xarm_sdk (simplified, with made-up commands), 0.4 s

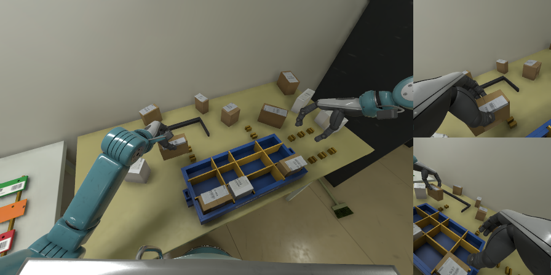R 470 -311 217, -19 32 -93, 87 50 0, 56, tips 15 12 124, 21 82 126, 4 82 125. L 473 130 144, 19 -43 -88, -92 -39 -1, 34, tips 15 -20 125, 21 -69 126, 4 -69 126. Base. Head 1 52. Camera 126 1 611, 62 1 -79, 2 -100 0
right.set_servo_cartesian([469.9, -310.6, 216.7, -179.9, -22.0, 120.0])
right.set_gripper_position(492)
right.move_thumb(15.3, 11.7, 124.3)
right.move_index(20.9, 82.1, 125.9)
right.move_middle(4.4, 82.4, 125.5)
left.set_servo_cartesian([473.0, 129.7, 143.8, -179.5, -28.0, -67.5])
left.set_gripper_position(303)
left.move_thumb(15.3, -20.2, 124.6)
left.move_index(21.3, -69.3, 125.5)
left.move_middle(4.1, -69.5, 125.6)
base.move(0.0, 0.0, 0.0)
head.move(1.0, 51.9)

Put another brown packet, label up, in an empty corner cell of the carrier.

right.set_servo_cartesian([469.8, -310.6, 216.7, -180.0, -22.0, 120.0])
right.set_gripper_position(496)
right.move_thumb(15.5, 11.0, 125.0)
right.move_index(20.9, 82.3, 125.9)
right.move_middle(4.4, 82.5, 125.5)
left.set_servo_cartesian([423.1, 51.8, 153.4, -179.9, -27.9, -65.9])
left.set_gripper_position(170)
left.move_thumb(16.0, -31.2, 122.7)
left.move_index(21.1, -62.8, 124.3)
left.move_middle(4.2, -64.8, 124.3)
head.move(0.8, 52.0)
